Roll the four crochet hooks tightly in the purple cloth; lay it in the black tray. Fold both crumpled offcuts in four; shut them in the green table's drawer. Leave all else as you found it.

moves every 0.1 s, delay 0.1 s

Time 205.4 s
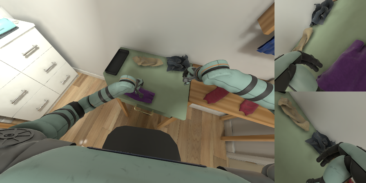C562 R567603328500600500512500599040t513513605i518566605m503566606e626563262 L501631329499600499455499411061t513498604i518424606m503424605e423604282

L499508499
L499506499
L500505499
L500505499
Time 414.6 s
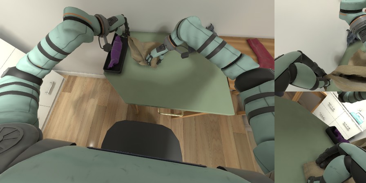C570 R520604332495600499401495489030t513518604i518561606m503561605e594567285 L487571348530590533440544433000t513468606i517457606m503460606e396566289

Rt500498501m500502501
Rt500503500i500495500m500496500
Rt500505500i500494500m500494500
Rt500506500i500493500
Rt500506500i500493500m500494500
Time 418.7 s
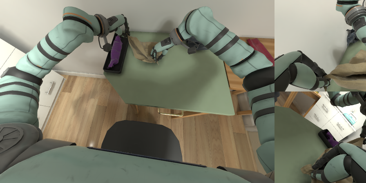C570 R523594332489599499401489494000t513531605i518542605m504544605e599563283 L487571348530590533440544433000t513468606i517457606m503460606e396566288

R504491499500502502500
hold
hold
R500498499
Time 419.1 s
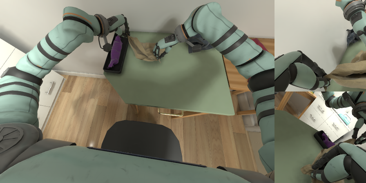C570 R524591332486599499401486498000t513531605i518542605m504544605e601562282 L487571348530590533440544433000t513468606i517457606m503460606e396566288

hold
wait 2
R501499499
hold
hold
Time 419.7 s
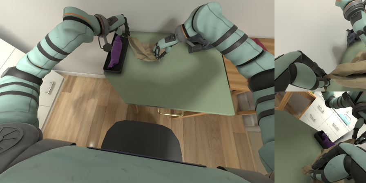C570 R525591333486599499401486497000t513531605i518542605m504544605e601562282 L487571348530590533440544433000t513468606i517457606m503460606e396566288

hold
R505487498500503503500 L501494497501501500500
R510476497501507505500 L502489494
R512472497501508506500 L503486493501502499500
R511471497501507507500 L503487493502502499500
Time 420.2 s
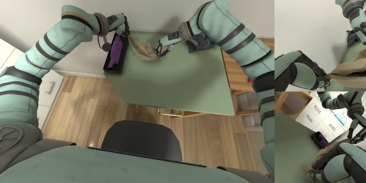C571 R527586332482598501402482502000t513531605i518542605m504544605e604561280 L487569347530590533440545434000t513468606i517457606m503460606e396565289

R511471498501507507500 L503488494502502499500
R511472498501508506500 L502488495501502498500
R511472497500508506500 L502487494501502498500
R511472497500508507500 L503487493
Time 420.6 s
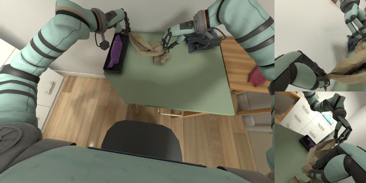C570 R531574332473596505405473513000t513531605i518542605m504544605e611558276 L488564345533588534439547437000t513468606i517457606m503460606e395563289

R511472497501507507500 L503487494501502499500
R511473497501507506500 L503487494502502499500
R509473496502508506500 L503483493502502498500
R508474496502508506500 L503478492502503498500
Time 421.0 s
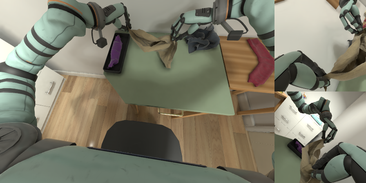C570 R536562331464593509410463524000t513532605i518542605m504544605e616554271 L489559342535587535438550439000t513468606i517457606m503460606e395561290

R508474496503508506500 L503476492501503498500
R508474496503508505500 L503476492501503498500
R509475496502508505500 L503476491502503498500
R508475496502508506500 L503476491
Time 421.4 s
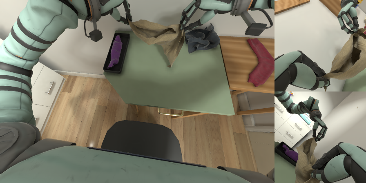C570 R539551330458589518417455533000t513532605i518542605m504544605e621551266 L491550339539585535437553443000t513468606i517457606m503461606e395556292

R508474496503508506500 L503476492501502499500
R508474496503508505500 L503476492502503498500
R507474496503508505500 L503476492502503498500
R507476496503508505500 L503478492501503498500
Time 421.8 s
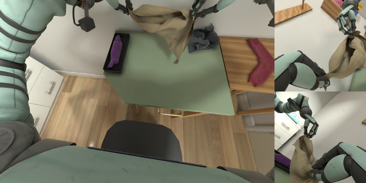C570 R543540329454585526426447541000t513532605i518542605m504544605e625547261 L493540336542583536436556447000t513468606i517457606m503461606e395550294

R504485497 L501486494
R501494498500501501500 L500494497
hold
hold
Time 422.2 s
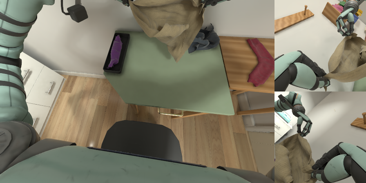C570 R545534329452582531432443545000t512532605i518542605m504544605e627544259 L494534334545582535436557449000t513468606i517457606m503461606e396547295

hold
hold
hold
hold
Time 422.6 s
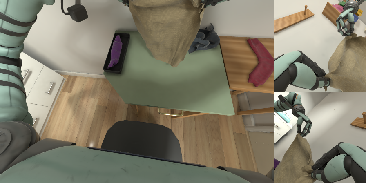C570 R545534329452582531432443545000t512532605i518542605m504544605e627544259 L494534334545582535436557449000t513468606i517457606m503461606e396547295

hold
hold
hold
hold
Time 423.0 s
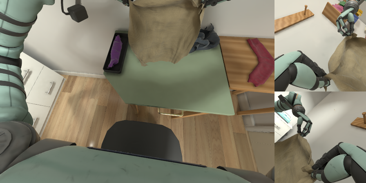C570 R545534329452582531432443545000t512532605i518542605m504544605e627544259 L494534334545582535436557449000t513468606i517457606m503461606e396547295

hold
hold
hold
hold
